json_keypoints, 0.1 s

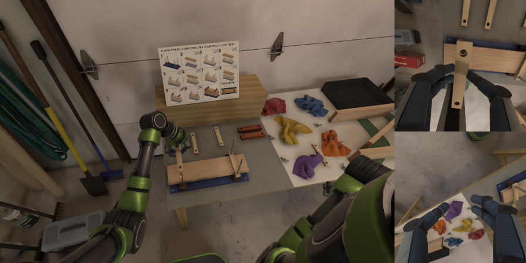R 256 -551 291, 20 0 -98, 42 91 9, 40, tips 0 -29 146, 12 28 146, -12 28 147. L 571 -14 231, 0 0 -100, 0 -100 0, 19, tips 0 19 145, 12 -17 146, -12 -17 146. Base. Camera 107 -15 977, 60 -11 -79, -18 -98 0
{"right": {"points": [231.9, -551.0, 408.3, 243.9, -577.7, 288.1, 268.8, -523.4, 293.5], "thumb": [0.0, -29.2, 145.8], "index": [11.5, 27.6, 146.4], "middle": [-11.5, 27.9, 146.8]}, "left": {"points": [570.3, -14.3, 350.5, 570.7, -33.3, 230.4, 570.8, 5.6, 230.6], "thumb": [0.0, 19.0, 144.9], "index": [11.5, -16.8, 146.4], "middle": [-11.5, -17.2, 146.5]}, "base": [0.0, 0.0, 0.000]}

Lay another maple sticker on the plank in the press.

{"right": {"points": [231.7, -551.4, 408.3, 243.7, -577.8, 288.1, 268.5, -523.8, 293.5], "index": [11.5, 27.2, 146.4], "middle": [-11.5, 27.7, 146.8]}, "left": {"points": [570.6, -14.0, 341.2, 571.2, -25.7, 221.2, 571.2, -1.7, 221.2], "thumb": [0.0, 6.6, 140.5], "index": [11.5, -7.0, 142.8], "middle": [-11.5, -7.7, 142.6]}, "base": [0.0, 0.1, 0.000]}
